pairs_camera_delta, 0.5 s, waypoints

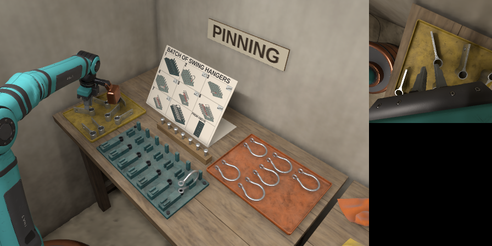R -434 -81 1335, -20 72 67, 18 -64 74, 20. Base. Camera 900, 0 -75 -66

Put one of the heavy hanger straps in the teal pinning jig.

position x=-29 y=-8 z=+30 rotation rx=+0.5 ry=-0.1 rz=+0.4 | base forward=+0 left=+0 turn_left=+0.0
